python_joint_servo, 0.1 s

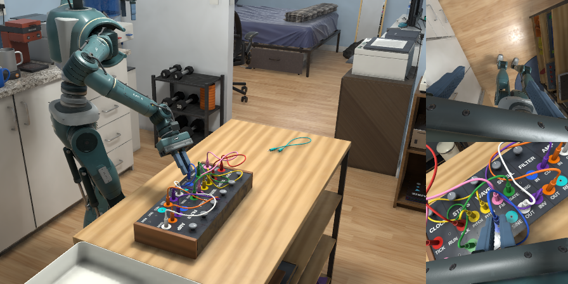R joints 89 126 -128 114 20 -54 107, 142 -676 912, 12 -67 -74, -99 -15 -2, 11. L joints -21 126 52 116 -49 96 -129, 331 252 1267, 0 0 -100, 0 -100 0, 110. Torso joints 478. Base. Camera -488 -1887 1621, 47 78 -41, 86 -51 1
right.servo_j([1.545, 2.193, -2.232, 1.985, 0.342, -0.945, 1.875])
right.gripper.move(0.011)
left.servo_j([-0.362, 2.194, 0.907, 2.021, -0.851, 1.675, -2.259])
left.gripper.move(0.110)
torso.move(0.478)
base.move(0.000, 0.000, 0.000)

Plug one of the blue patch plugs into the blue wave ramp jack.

right.servo_j([1.544, 2.193, -2.230, 1.984, 0.346, -0.944, 1.873])
right.gripper.move(0.000)
